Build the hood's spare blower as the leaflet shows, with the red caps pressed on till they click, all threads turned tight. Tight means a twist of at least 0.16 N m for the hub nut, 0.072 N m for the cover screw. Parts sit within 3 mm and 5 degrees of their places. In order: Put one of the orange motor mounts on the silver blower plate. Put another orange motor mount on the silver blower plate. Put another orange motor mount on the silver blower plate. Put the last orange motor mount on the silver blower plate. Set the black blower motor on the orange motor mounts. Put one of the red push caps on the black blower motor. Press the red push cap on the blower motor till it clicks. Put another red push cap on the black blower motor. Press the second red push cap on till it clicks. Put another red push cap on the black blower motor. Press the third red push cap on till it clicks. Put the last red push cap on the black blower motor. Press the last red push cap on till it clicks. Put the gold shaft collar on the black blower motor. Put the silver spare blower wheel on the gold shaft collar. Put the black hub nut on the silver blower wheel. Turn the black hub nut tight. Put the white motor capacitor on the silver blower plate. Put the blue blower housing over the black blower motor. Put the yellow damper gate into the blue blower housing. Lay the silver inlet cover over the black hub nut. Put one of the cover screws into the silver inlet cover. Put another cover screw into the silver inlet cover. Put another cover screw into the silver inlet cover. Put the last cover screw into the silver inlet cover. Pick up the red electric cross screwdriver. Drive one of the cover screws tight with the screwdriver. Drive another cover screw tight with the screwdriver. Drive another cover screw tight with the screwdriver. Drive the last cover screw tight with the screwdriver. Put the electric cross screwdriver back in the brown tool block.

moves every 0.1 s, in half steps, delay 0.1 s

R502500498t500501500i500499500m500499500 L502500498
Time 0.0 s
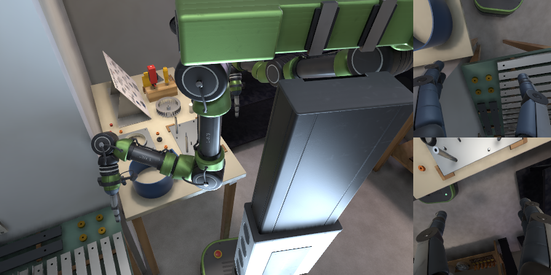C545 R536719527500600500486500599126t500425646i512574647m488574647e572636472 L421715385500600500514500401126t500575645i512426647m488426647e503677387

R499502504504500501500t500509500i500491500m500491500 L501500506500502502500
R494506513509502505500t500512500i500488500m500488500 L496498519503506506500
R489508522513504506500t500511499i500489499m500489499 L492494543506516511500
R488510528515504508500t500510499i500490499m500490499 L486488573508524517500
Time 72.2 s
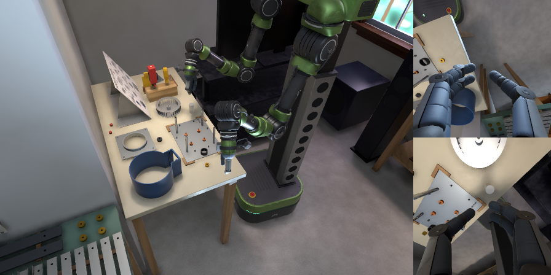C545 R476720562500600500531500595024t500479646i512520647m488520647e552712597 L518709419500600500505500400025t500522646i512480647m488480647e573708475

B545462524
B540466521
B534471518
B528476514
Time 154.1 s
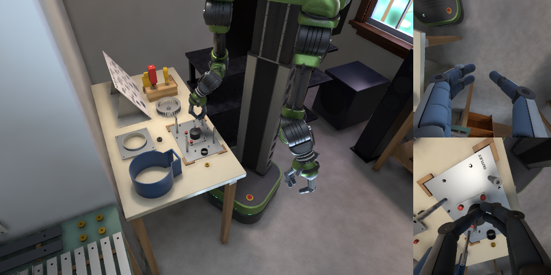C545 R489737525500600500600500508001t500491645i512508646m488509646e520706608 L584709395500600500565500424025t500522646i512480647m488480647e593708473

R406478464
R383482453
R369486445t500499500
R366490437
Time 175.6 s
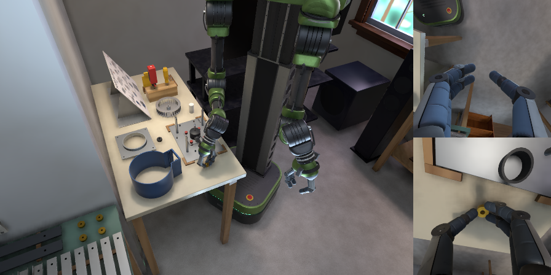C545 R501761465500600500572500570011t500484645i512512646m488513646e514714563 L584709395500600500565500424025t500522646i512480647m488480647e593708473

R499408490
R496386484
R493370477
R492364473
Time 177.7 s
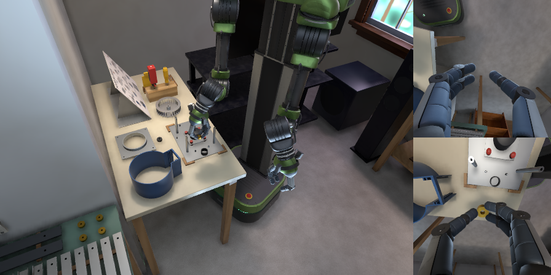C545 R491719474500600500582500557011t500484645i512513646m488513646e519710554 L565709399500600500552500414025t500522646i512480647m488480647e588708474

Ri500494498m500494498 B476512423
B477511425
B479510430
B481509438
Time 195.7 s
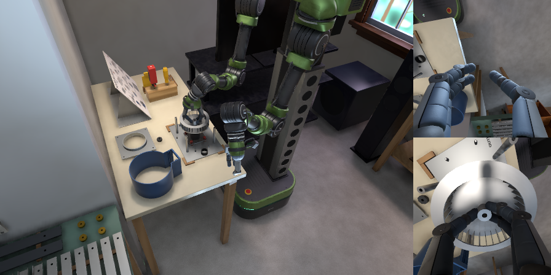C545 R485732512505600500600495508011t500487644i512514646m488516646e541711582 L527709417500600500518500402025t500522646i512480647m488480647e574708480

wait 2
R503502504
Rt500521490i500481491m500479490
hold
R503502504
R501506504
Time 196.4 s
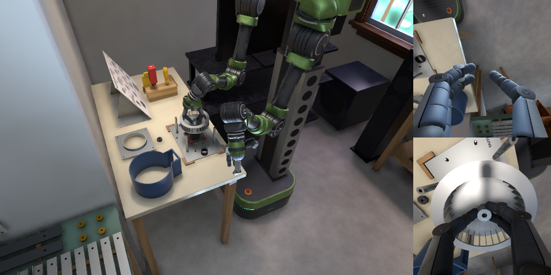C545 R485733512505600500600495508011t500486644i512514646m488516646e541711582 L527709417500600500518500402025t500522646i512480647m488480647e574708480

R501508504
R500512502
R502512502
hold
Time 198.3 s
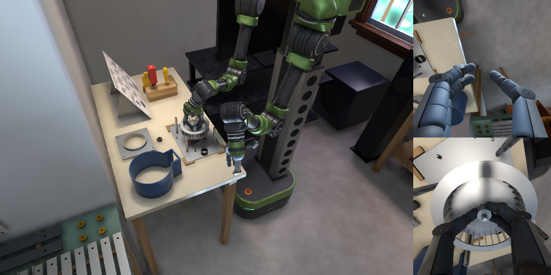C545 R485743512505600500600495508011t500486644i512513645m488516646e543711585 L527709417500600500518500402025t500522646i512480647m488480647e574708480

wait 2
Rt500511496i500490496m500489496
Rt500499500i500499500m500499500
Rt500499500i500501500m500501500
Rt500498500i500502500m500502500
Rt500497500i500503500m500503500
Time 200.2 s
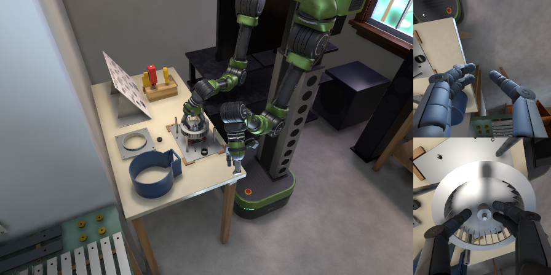C545 R485742512505600500600495508040t500471646i512528646m488527647e543711584 L527709417500600500518500402025t500522646i512480647m488480647e574708480

R488442502500506500500m500501500
R476440501502516502500
R454448500502530502500
R437460498502540502500
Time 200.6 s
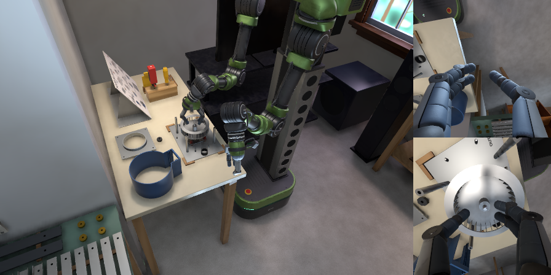C545 R483733512505600500600495505044t500469646i512529646m488530647e541710581 L527709417500600500518500402025t500522646i512480647m488480647e574708480

R423472496502548502500
R417480497503550504500
R415488497503552504500
R417498497503552504500
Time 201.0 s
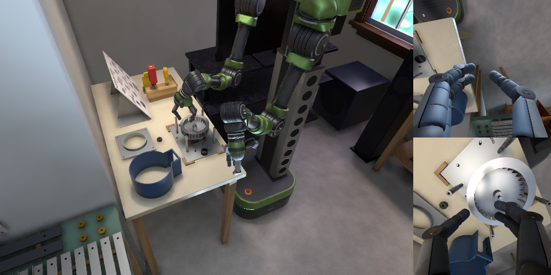C545 R472728512504600500598496482044t500469646i512529646m488530647e533706573 L527709417500600500518500402025t500522646i512480647m488480647e574708480

R417512497503552504500
R417528497501552504500
R415544497501552504500
R415558497501552504500
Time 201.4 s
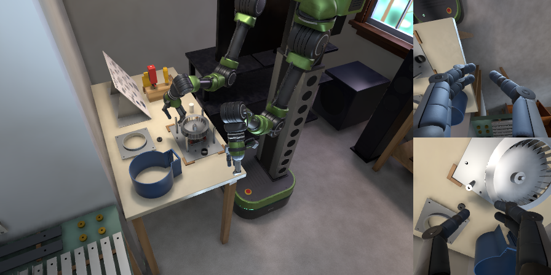C545 R459728511503600500589498455044t500469646i512529646m488530647e525701567 L527709417500600500518500402025t500522646i512480647m488480647e574708480

R415568497501552504500
R417576497501552504500
R425582498501546504500
R435586499501540504500
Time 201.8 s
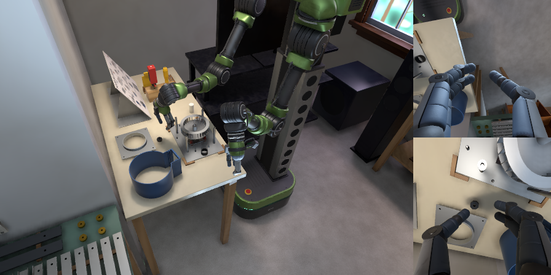C545 R445738510501600500573499432044t500469646i512529646m488530647e516694561 L527709417500600500518500402025t500522646i512480647m488480647e574708480

R458576500500528502500
R476560503
R492538503
hold
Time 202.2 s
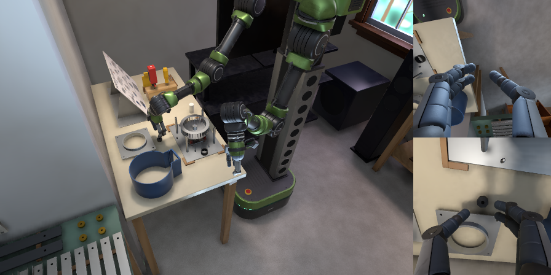C545 R437750509500600501560500420044t500469646i512529646m488530647e508686556 L527709417500600500518500402025t500522646i512480647m488480647e574708480

hold
hold
hold
R502512502
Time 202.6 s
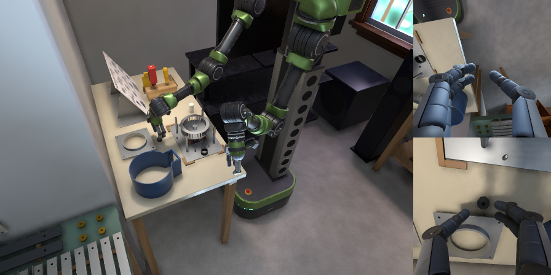C545 R437753509500600500559500419044t500469646i512529646m488530647e507685556 L527709417500600500518500402025t500522646i512480647m488480647e574708480

R502524502498500500500
R502538502498498500500
R502546502
R503546504
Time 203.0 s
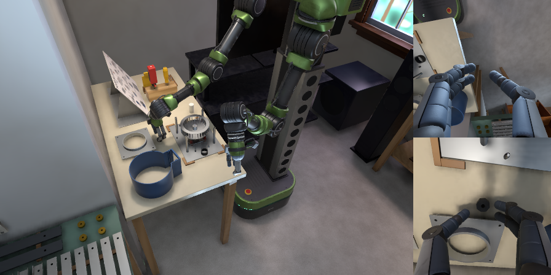C545 R437756509500600500559500419044t500469646i512529646m488530647e507685556 L527709417500600500518500402025t500522646i512480647m488480647e574708480

R502538502
R503526504
hold
hold
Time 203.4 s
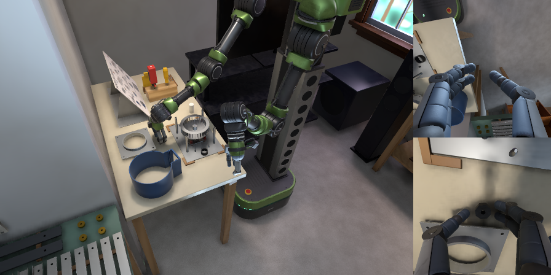C545 R437762509500600500560500420044t500469646i512529646m488530647e506684555 L527709417500600500518500402025t500522646i512480647m488480647e574708480

hold
hold
Rt500505500i500496500m500495500
hold
Rt500505500i500496500m500495500
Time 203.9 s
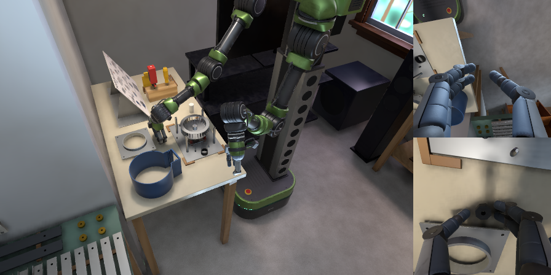C545 R437762509500600500560500420040t500471646i512528646m488527647e506684555 L527709417500600500518500402025t500522646i512480647m488480647e574708480

Rt500505500i500496500m500495500
Rt500505500i500496500m500495500
Rt500505500i500496500m500495500
Rt500505500i500496500m500495500
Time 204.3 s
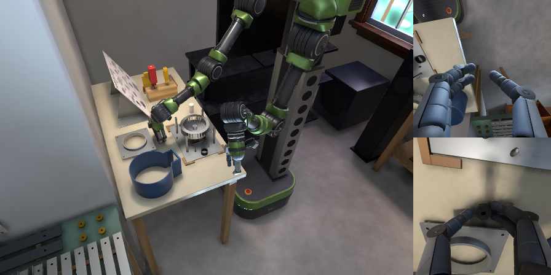C545 R437762509500600500560500420028t500477646i512523646m488521647e506684555 L527709417500600500518500402025t500522646i512480647m488480647e574708480

Rt500505500i500496500m500495500
Rt500505500i500496500m500495500
Rt500500499i500496501m500500499
Rt500503499i500499500m500497499
Rt500508497i500496498m500493498
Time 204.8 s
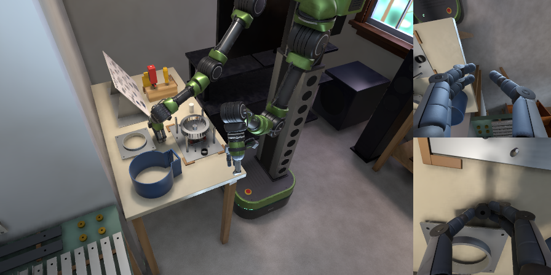C545 R437762509500600500560500420022t500480646i512519647m488518647e506684555 L527709417500600500518500402025t500522646i512480647m488480647e574708480

Rt500513495i500493497m500490497
Rt500514495i500491497m500489497
hold
Rt500512496i500491497m500489496
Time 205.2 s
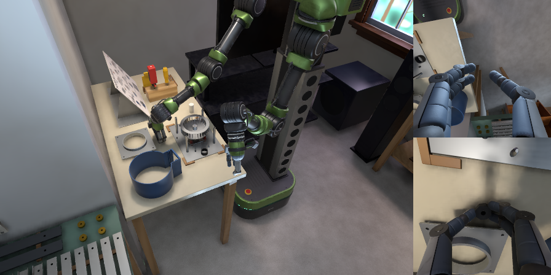C545 R437762509500600500560500420020t500482645i512519646m488518647e506684555 L527709417500600500518500402025t500522646i512480647m488480647e574708480

hold
hold
R500498502 L500498502
R500490502e498486498 L500490502e496486497
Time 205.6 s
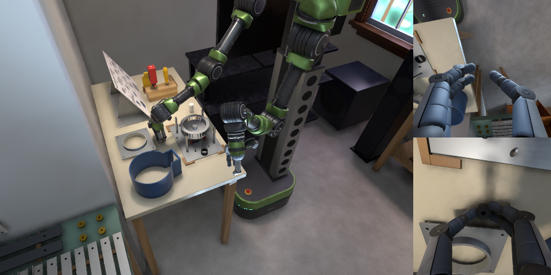C545 R437762509500600500560500420019t500482645i512519646m488518647e506684555 L527709417500600500518500402025t500522646i512480647m488480647e574708480

R500476502e498472498 L500476502e496474497
R502462502e498456498 L501460504e496458497
R502448502e498448498 L503446504e493446495
R502434502e500446502 L503434504e491440493
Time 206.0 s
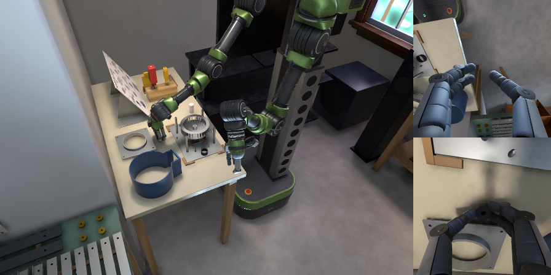C545 R437759509500600500560500420019t500482645i512519646m488518647e506681555 L527706417500600500518500402025t500522646i512480647m488480647e574705480

R500434502e500444500 L502436502e491440493
R501438504e500444500 L500440502e493440493
R501444504e498442498 L500444502e496442497
R501444504e498442498 L501444504e496442497
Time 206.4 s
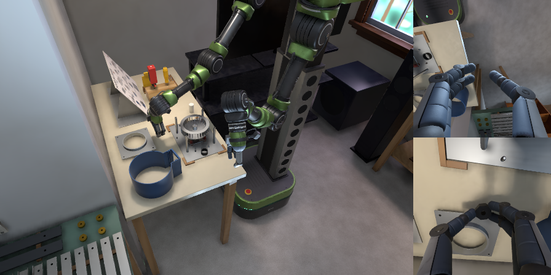C545 R437749509500600500560500420019t500482645i512519646m488518647e507673555 L527696417500600500518500402025t500522646i512480647m488480647e573696479

R502446502e498440498 L503446504e496442497
R502444502e498440498 L503444504e496442497
R502448502e497440496 L503448504e498442498
R500446502e498440498 L500446502e496442497
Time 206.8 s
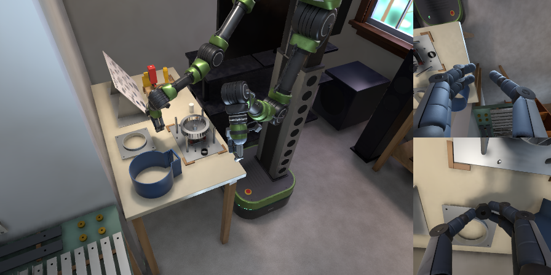C545 R437741509500600500560500420019t500482645i512519646m488518647e507665555 L527687417500600500518500402025t500522646i512480647m488480647e573688479

R500446502e498440498 L500446502e496442497
R501444504e498440498 L500444502e496442497
R501444504e498440498 L501444504e496440497
R503444504e498440498 L503444504e496440497
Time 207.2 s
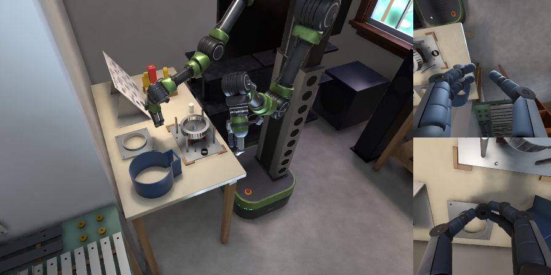C545 R437732509500600500560500420019t500482645i512519646m488518647e507656555 L527679417500600500518500402025t500522646i512480647m488480647e573679479

R502446502e498438498 L503444504e496442499
R502446502e497438496 L503446504e496442499
R502450502e496436497 L503450504e498442498
R500458502e493434495 L501460504e502446502
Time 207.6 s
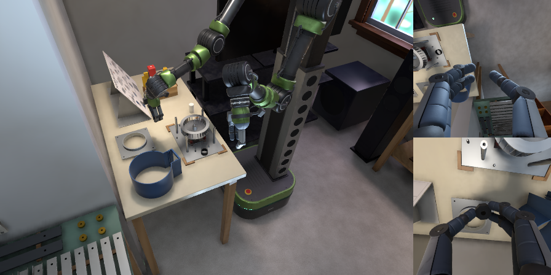C545 R437723509500600500560500420019t500482645i512519646m488518647e507647555 L527670417500600500518500402025t500522646i512480647m488480647e573670479

R501472504t500511497i500490496e493450495 L500472502e500458502
hold
hold
hold
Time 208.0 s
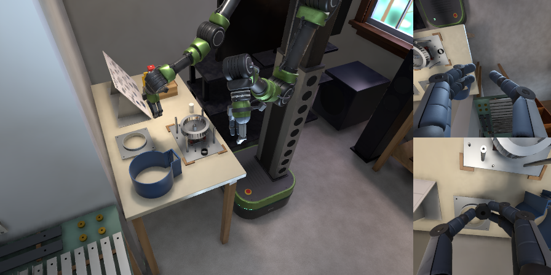C545 R437718509500600500560500420019t500481645i512518646m488517646e506639555 L527665417500600500518500402025t500522646i512480647m488480647e574663480

hold
R508500503500494500500
R517502504500486500500
R531506504500474500500
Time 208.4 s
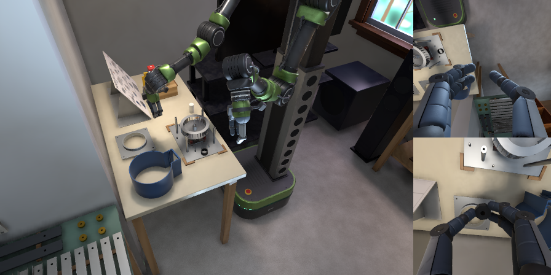C545 R437718509500600500561500421019t500481645i512518646m488517646e506639555 L527664416500600500518500402025t500522646i512480647m488480647e574663480

R541508505500464500500
R551510505500456500500
R555510507500452500500
R557510506500452500500
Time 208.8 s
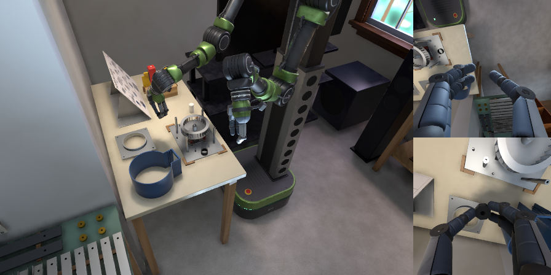C545 R443719509500600500575500433019t500481645i512518646m488517646e513647560 L527664417500600500518500402025t500522646i512480647m488480647e574663480

R556510509498450500500
R555510507498450500500
R557510506498450500500
R557510506500450502500
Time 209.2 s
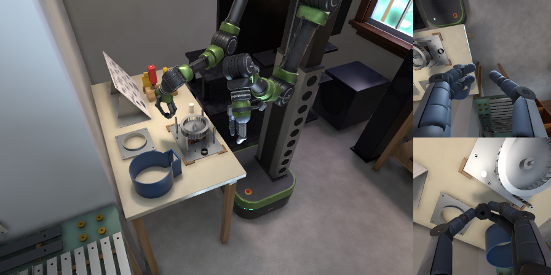C545 R452720510500600500590500456019t500481645i512518646m488517646e523656567 L527664417500600500518500402025t500522646i512480647m488480647e574663480

R555510507500450502500
R555510507500450500500
R555510505500450500500
R555510507500450500500
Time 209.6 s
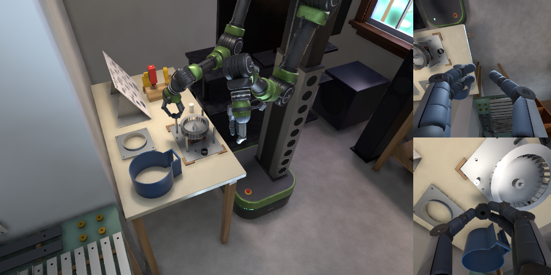C545 R461722511500600500598500482019t500481645i512518646m488517646e531661574 L527664417500600500518500402025t500522646i512480647m488480647e574663480

R557512504500450500500
R557512506500450500500
R557512506500452500500
R555512507498452498500
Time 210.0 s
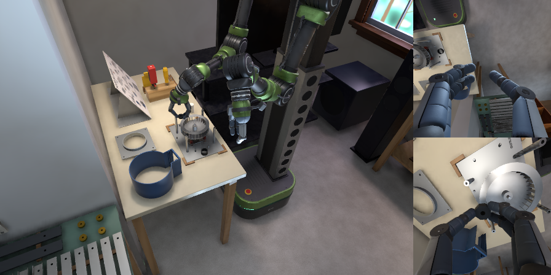C545 R469723511500600501600500509019t500481645i512518646m488517646e538665581 L527664417500600500518500402025t500522646i512480647m488480647e574663480

R555512507498450498500
R555510505498450500500
R555512505500450500500
R553522505500454500500
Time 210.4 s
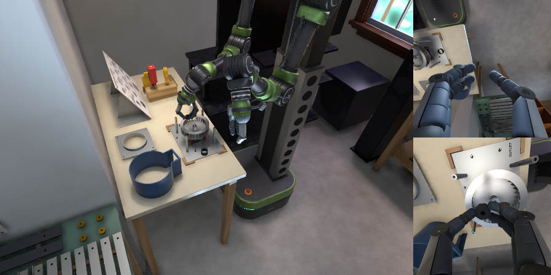C545 R478725512500600500594500535019t500481645i512518646m488517646e544667588 L527664417500600500518500402025t500522646i512480647m488480647e574663480

R547534506500460500500
R533542504500472500500
R521542503500482500500
R508530503
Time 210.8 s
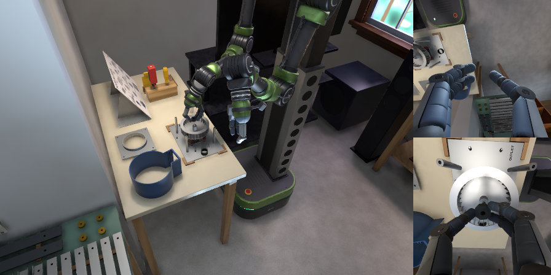C545 R485730512500600500584500554019t500481645i512518646m488517646e548668593 L527664417500600500518500402025t500522646i512480647m488480647e574663480

hold
R503508504498500498500
hold
L503500504
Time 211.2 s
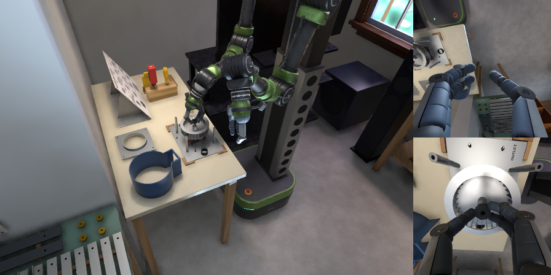C545 R485732512500600500583500556019t500481645i512518646m488517646e548669594 L527664417500600500518500402025t500522646i512480647m488480647e574663480

R500500502
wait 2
R500506500
R500510500
R500510500
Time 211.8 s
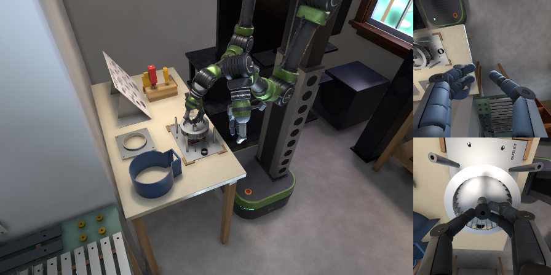C545 R485733512500600500583500556019t500481645i512518646m488517646e548669594 L527664417500600500518500402025t500522646i512480647m488480647e574663480

hold
hold
hold
hold
hold
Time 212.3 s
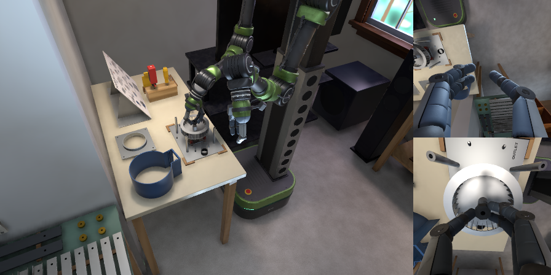C545 R485734512500600500583500556019t500481645i512518646m488517646e548668593 L527664417500600500518500402025t500522646i512480647m488480647e574663480

hold
R502504502
R502506502
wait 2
R500506502
R500508502
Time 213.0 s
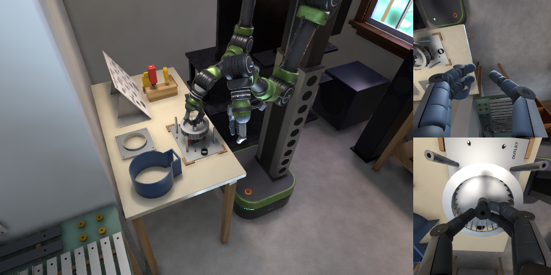C545 R485734512500600500583500556019t500481645i512518646m488517646e548668593 L527664417500600500518500402025t500522646i512480647m488480647e574663480

R501512504
R500512502
hold
hold
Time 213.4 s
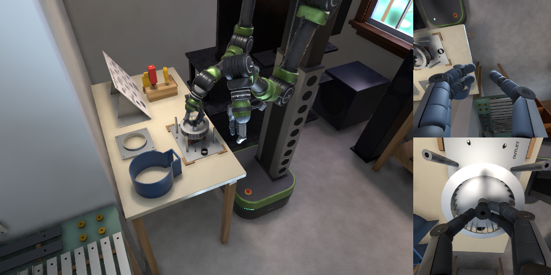C545 R485736512500600500583500556019t500481645i512518646m488517646e548668593 L527664417500600500518500402025t500522646i512480647m488480647e574663480

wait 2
R502504502
R502506502
hold
R500504502
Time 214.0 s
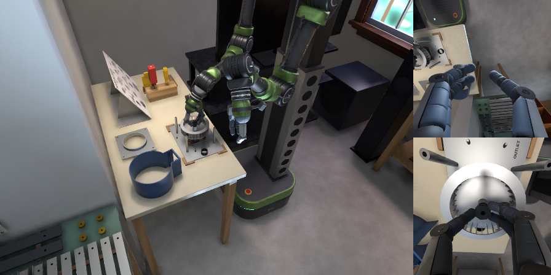C545 R485736512500600500583500556019t500481645i512518646m488517646e548668593 L527664417500600500518500402025t500522646i512480647m488480647e574663480

hold
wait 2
R500502502500512500500
R500502502500528500500
R500502502500550500500
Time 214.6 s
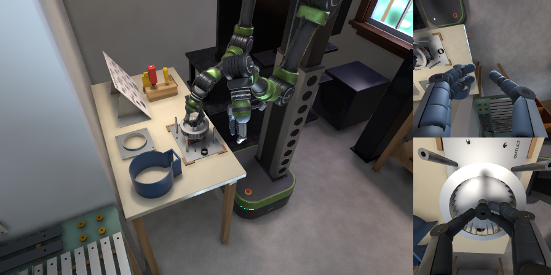C545 R485737512500600500584500555019t500481645i512518646m488517646e547668593 L527664417500600500518500402025t500522646i512480647m488480647e574663480

R500502502500568500500
R500502502500578500500
R500502502500584500500
R500502502500586502500
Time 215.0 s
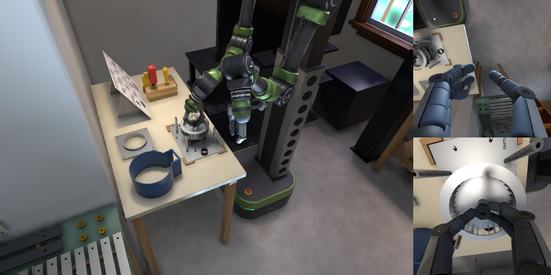C545 R485737512501600500596499527019t500481645i512518646m488517646e546668590 L527664417500600500518500402025t500522646i512480647m488480647e574663480

R502502502500586502500
R500502502500586502500t500512496i500492498m500490497
R500502502500586500500
R500502502500586500500
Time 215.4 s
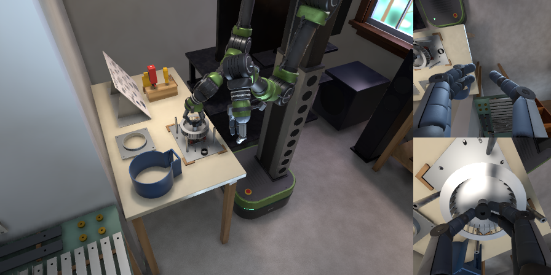C545 R485737512500600499598500481019t500481645i512518646m488517646e544667584 L527664417500600500518500402025t500522646i512480647m488480647e574663480

R502502502500586500500
R502502502500586500500
R502502502500586500500
R502502502500586500500
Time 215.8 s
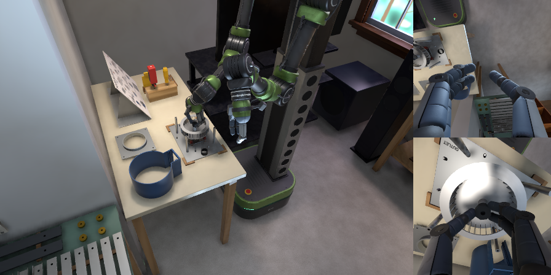C545 R485737512499600499579500439019t500481645i512518646m488517646e540664577 L527664417500600500518500402025t500522646i512480647m488480647e574663480

R502502502500584500500
R502502502500584500500
R502502502500582500500
R502502502500574500500
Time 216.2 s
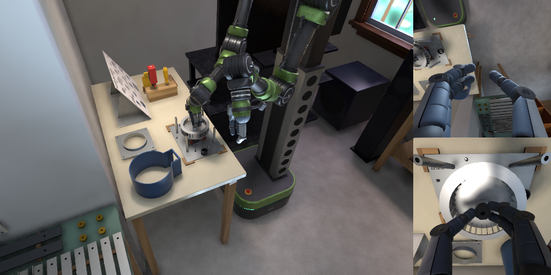C545 R485737512499600499543500410019t500481645i512518646m488517646e536661570 L527664417500600500518500402025t500522646i512480647m488480647e574663480

R502502502502558498500
R500500502500538498500
hold
hold
